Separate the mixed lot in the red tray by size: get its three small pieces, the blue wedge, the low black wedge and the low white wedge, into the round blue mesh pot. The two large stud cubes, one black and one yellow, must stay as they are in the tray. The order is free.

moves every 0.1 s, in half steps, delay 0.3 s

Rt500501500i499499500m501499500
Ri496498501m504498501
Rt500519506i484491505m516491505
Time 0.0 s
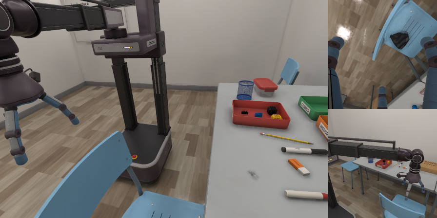C528 R419553330500600500595500468142t500418647i571541647m429541647e420491355

Rt500523507i484491505m516491505
Rt500523506i484491504m516491504
Rt500527502i484491502m516491502
Rt500530498i484491501m516491501
Rt500530496i486492500m514492500
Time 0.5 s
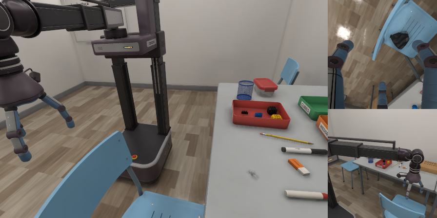C528 R419553330500600500595500468109t500440653i555532652m445532652e420491355

Rt500529492i489494499m511494499
Rt500528489i492495498m508495498
Rt500526487i494496498m506496498
Rt500524484i495497498m505497498
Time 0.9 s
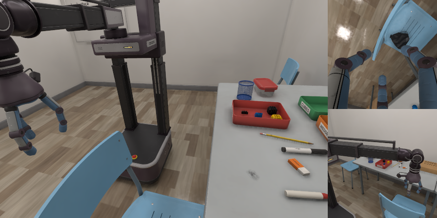C528 R419553330500600500595500468059t500476650i538522652m462522652e420491355

Rt500522482i495497498m505497498
Rt500519481i495497497m505497497
Rt500515483i495497497m505497497
R521500501490506500500t500513480
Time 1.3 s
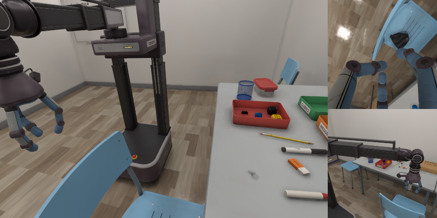C528 R419553330500600500595500468038t500508632i531518650m469518650e420491355

R552498504475516500500t500509488
R593492512460528495500t500504492
R623482519450538489500t500501496
R643474523447544481500
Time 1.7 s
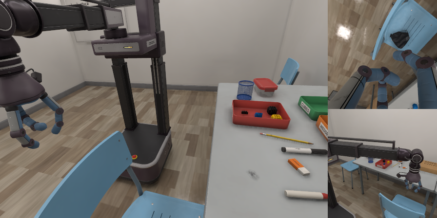C528 R422553330500600495593498465042t500526609i527515647m473515647e422491359

R652466527447546473500t500500496
R655460532453546466500t500500496
R654458537458544460500t500500496
R653458541467542456500t500500496
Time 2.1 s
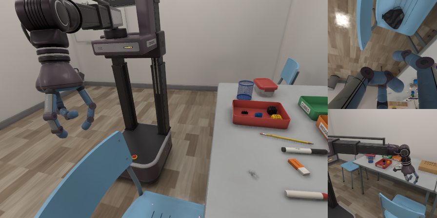C528 R445549333503594465581477447043t500527605i526515647m474515647e440491379

R652460545475540452500
R651462550480538449500t500500499
R650466556486536448500
R649468560494534446500t500500501
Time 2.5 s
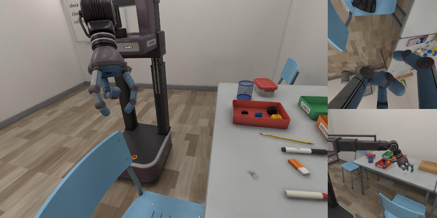C528 R472542339513582444557448436043t500527599i526515647m474515647e458491398

R648472565500532445500t500501502
R645476569504530444500
R643480576510530444500t500501502
R640482581514528445500
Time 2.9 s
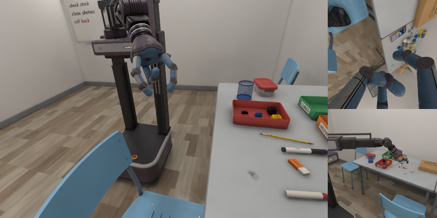C528 R498536349524573436523431431043t500528600i526515647m474515647e474491411

R639486585518528445500t500500501
R636488590522528446500
R632490595527528447500
R629492600529528448500
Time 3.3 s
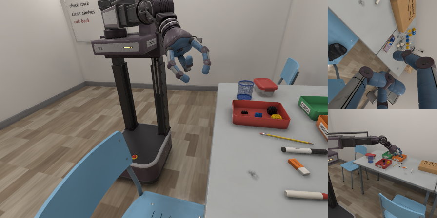C528 R523533362535567435489434425044t500529602i526515647m474515647e489491424

R626494602532526450500
R621496608534526451500
R618498612538526452500
R613498618541526454500
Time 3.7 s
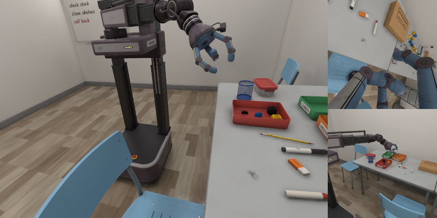C528 R545531379545565439458455421044t500528603i526515647m474515647e502491436

R610498621541526456500
R604498624544526457500
R601500627544526459500
R586500616541524464500
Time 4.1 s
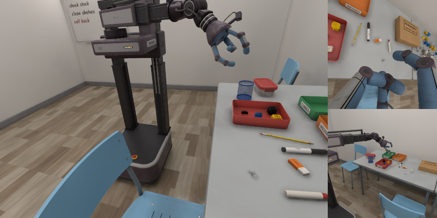C528 R566531399554565446437488423044t500529602i526515647m474515647e515491450

R567500595535518472500
R543500562523512483500
hold
hold
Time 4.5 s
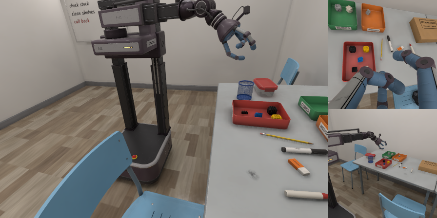C528 R581531419560565453428520434044t500528603i526515647m474515647e524491463

R500500502
hold
hold
R500502500
R500512500e498512498
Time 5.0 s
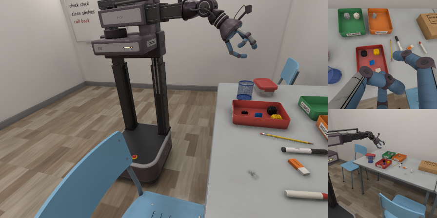C528 R584531423562565455427526437044t500528603i526515647m474515647e526491466

R500526500e498526498
R500540500e500540498
R500554498e502548498
R500566498e503554495
R500568500e503556495
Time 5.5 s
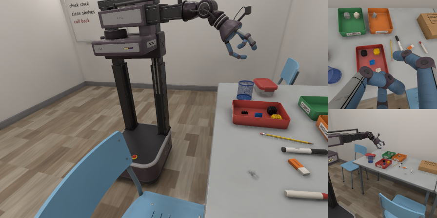C528 R584533423562565455427526437044t500529602i526515647m474515647e526495466

R500568500500500498500e503556497
R498562500e500556500
R498564500e500556498
R500562500e500556500
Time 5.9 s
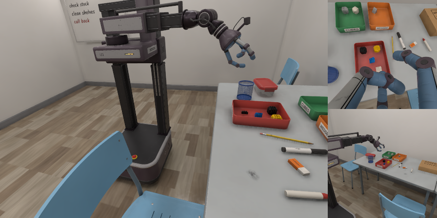C528 R584544423561566456427525437044t500528603i526515647m474515647e526504465

R500564500e502556500
R500564500e502556500
R500562500e500556500
R500562500e500556500
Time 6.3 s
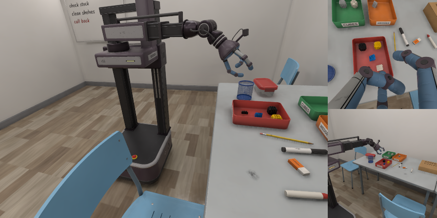C528 R584554423561566456427526437044t500529602i526515647m474515647e526514465

R500562500e500556500
R500560500e500556500
R500554500e496556501
R500544500e495550503
